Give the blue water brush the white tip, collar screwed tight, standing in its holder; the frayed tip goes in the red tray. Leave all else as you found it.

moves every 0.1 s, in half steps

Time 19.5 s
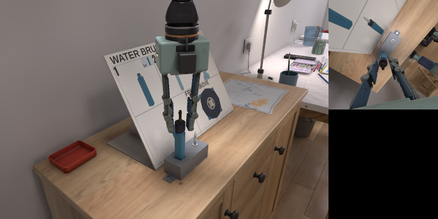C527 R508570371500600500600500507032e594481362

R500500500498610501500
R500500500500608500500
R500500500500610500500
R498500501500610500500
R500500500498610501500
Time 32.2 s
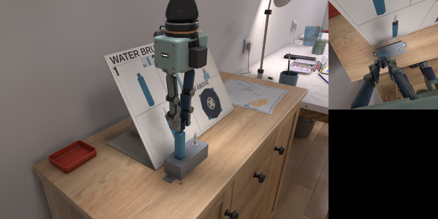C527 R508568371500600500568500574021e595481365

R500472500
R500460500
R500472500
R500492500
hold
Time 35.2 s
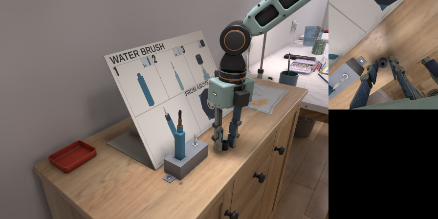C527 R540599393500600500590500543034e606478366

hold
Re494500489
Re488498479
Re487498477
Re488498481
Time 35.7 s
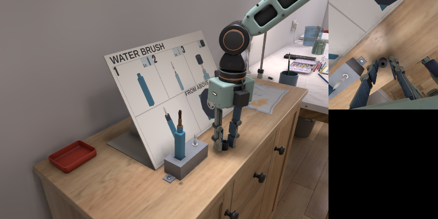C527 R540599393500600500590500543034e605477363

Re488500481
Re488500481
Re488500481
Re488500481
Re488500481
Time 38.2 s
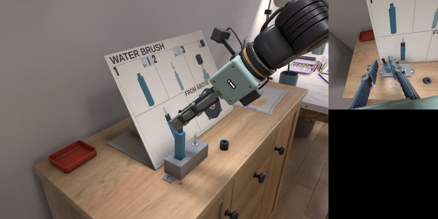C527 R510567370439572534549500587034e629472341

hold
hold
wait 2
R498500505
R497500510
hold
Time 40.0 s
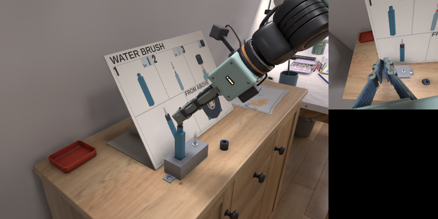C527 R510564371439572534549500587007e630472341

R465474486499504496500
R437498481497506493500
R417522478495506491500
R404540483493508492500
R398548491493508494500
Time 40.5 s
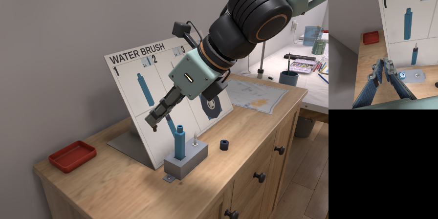C527 R493566366447578534554500584007e610474345

R399548500493506494500e381536513
R400548508493506494500
R400548519493508494500
R404546530495508493500
R407540537495506493500
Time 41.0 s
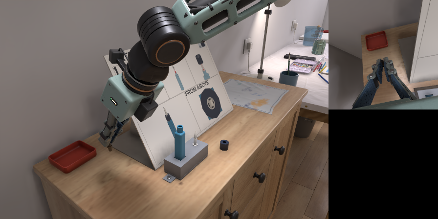C527 R466579368456584533560500580007e578488350

R416536543495506493500
R427530545494506496500
R439524542497506497500
R450518536497504499500
R460514530497504499500
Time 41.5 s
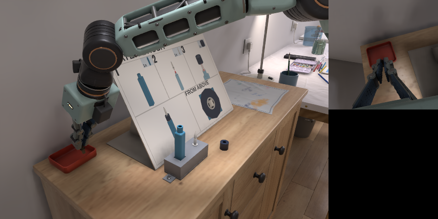C527 R447587379463588531564500577007e559506357

R474508523
R489504511500500500500
R499500503
hold
hold
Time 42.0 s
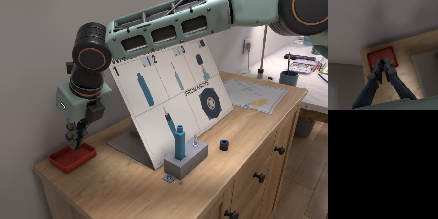C527 R444588381464588530565500576007e556511358

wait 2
R499504498
R499510498
R499512498
R499510498
R499510496
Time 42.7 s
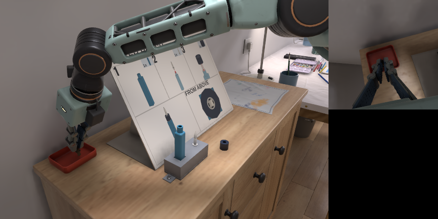C527 R444590381464588530565500576007e555511358

R499512496
R499512498
R499512498
R499512498
R499512496
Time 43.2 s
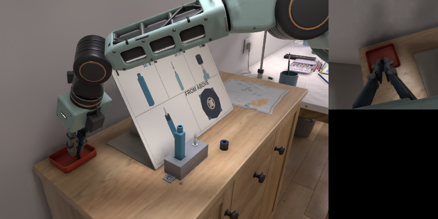C527 R443593380464588530565500576007e554512358

R499512496
R499512498
R499510498
R500500500
hold
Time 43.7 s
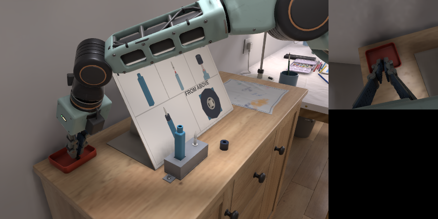C527 R443594380464588531565500576007e554513357

hold
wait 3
R500500500500500500519
hold
hold
hold
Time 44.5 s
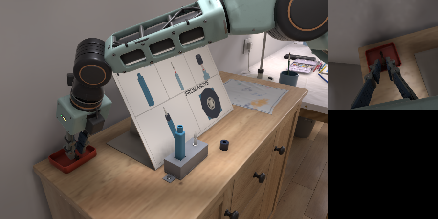C527 R443594380464588530565500576024e554513357

hold
hold
R509492495
R521478483
R542466469501498502500
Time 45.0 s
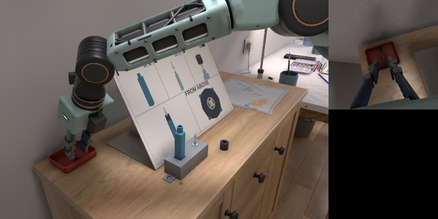C527 R445592379464588530565500576026e556510357

R565464456503496503500
R580464453503496503500
R586460455501496504500
R589458464501494502500
R592456472503494501500
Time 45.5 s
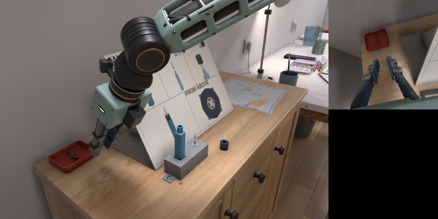C527 R466582367459586531561501579026e577488351

R592456478503496501500
R596454483503496501500
R597454491503496501500
R595454496503496501500
R598454504503496501500
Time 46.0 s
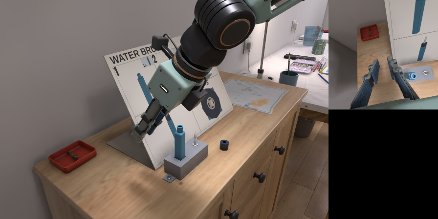C527 R492570364454583531557501582026e604475346

R598456510503494501500
R597464519503496501500
R595474526503496501500
R591492538503496503500e598502487
R580518549503496503500e575504495
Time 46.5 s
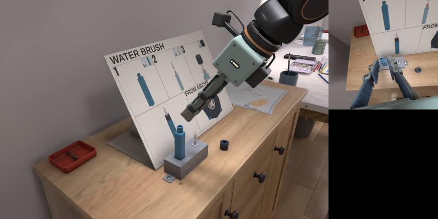C527 R518562370449580531553501585026e635472340

R553548550503496501500e530502499
R522570547503496501500e482498503
R499576537503496501500
R486572526503496501500
R483560517
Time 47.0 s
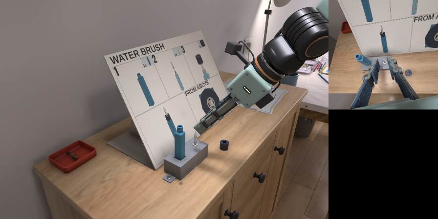C527 R524579381446578531550500587026e630472341

R483550511501498502500
R486538508
R491526504
R494516502500500500500
hold
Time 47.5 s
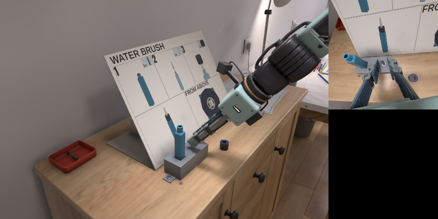C527 R520588383445578531549500587026e620472345

hold
hold
R498500501500500500474
hold
hold
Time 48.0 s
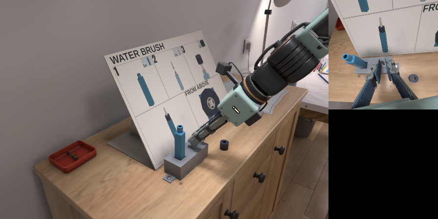C527 R520588384445578531549500587009e619472345

hold
hold
hold
R500490500
R501472502
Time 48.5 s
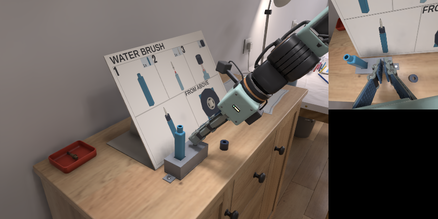C527 R520587384445578531549500587007e620472345

R498452501
R494440496
R485430482
R475424469
R469424463
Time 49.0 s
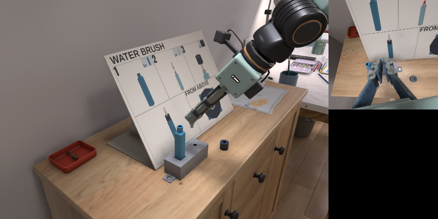C527 R517569379445578530549500587007e630472341

R466434461
R470454466501500502500
R474476471
R481496479
R489510489
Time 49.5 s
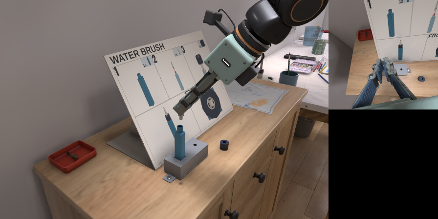C527 R510561371445578531549500587007e629472341

R497514497
R500510500
hold
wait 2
R501502497
R502506495
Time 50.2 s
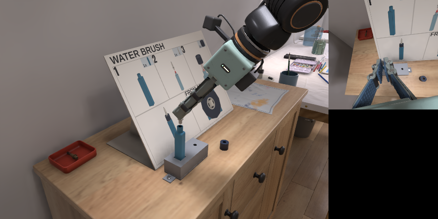C527 R510563371445578531549500587007e628472341

R501508497
R500510500
R500512500
R501512497
R501512497
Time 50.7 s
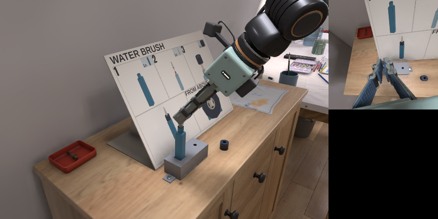C527 R510566370445578531549500587007e627472341

R500512500
R500512500
R500508500
hold
R500500500
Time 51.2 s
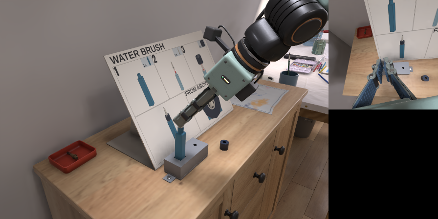C527 R510567370445577531549500587007e626472341

hold
hold
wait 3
R500500500500500500529
hold
hold
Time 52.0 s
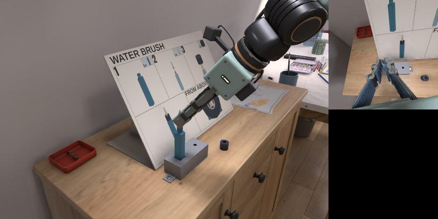C527 R510567370445578531549500587016e626472341

hold
hold
hold
R504488500499502498500
R515464494497504497500
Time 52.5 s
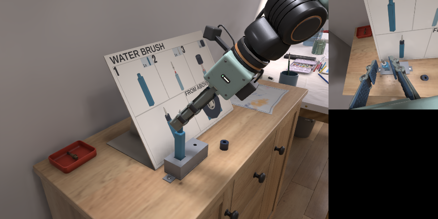C527 R511566370445578531549500587036e627472341

R531452497491510493500
R551464511484518487500
R557492526480522482500
R556520535479524478500
R550538541479526478500
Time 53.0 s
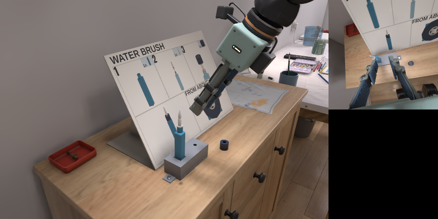C527 R523561374461588526563505578036e633472341

R547550544478526481500
R542554544478526481500
R540558545479526478500
R537558542480524480500
R534558539480524480500
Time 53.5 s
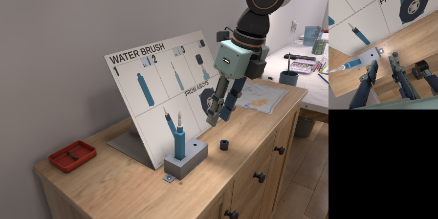C527 R534575386483598514580505560036e621472346

R531560537480524480500
R525560531482524481500
R521550522486518486500
R511540513493512492500
R504528505497506497500
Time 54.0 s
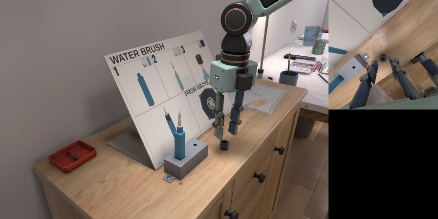C527 R540590393499600501590500543036e606475354

R502514499
R500504500500500500500
hold
hold
R500518500
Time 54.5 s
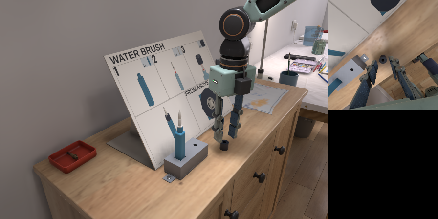C527 R540592393500600500590500543036e605476355

R497534499
R497534499
R500522500
R500512500
R500504500
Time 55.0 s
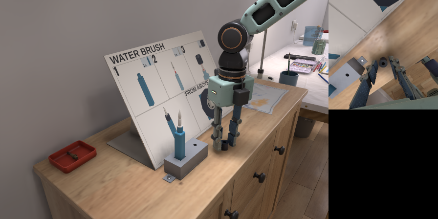C527 R540599393500600500590500543036e601477357

hold
hold
R500500500500500500464
hold
hold
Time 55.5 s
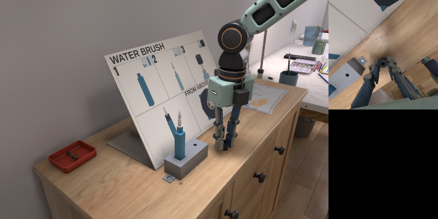C527 R540599393500600500590500543022e601477357

hold
hold
hold
R500484500500498500500
R497460499500496500500
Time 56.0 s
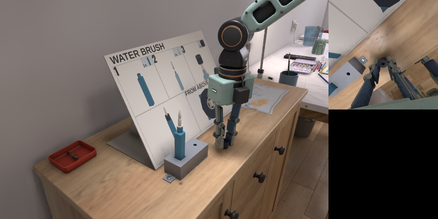C527 R540596393500600500590500544021e602477356

R488436492500492500500
R474422482500488500500
R462416474499484498500
R452416469499482498500
R446418465500480500500
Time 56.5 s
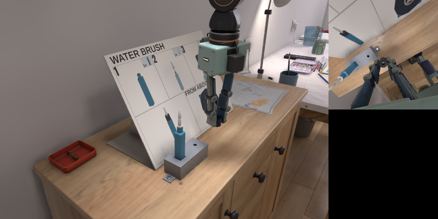C527 R531574387500600500583500555021e607475353

R443424464500480500500
R440424461500482500500
R438428459497482499500
R434434456498482501500e460512496
R434448456500482500500
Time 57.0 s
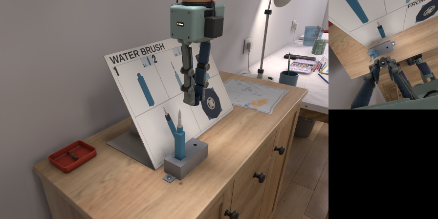C527 R515555376500600500572500569021e600477352

R445478461500484500500
R466524479500490500500
R484550491
R497552497
R500540500
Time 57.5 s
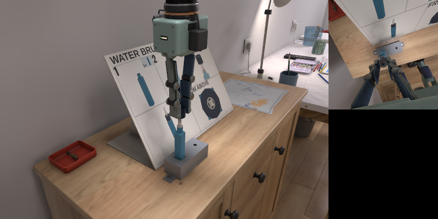C527 R508562371501600500568499573021e593480352

R501528502
R500516500
R500508500
hold
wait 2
R500502500
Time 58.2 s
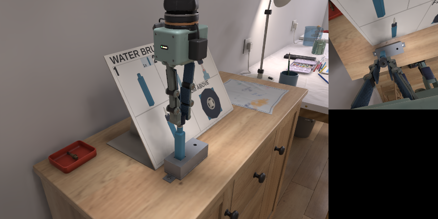C527 R508565371500600500568500573021e593480352

R499506498
R499510498
R500512500
R500512500
R500510500
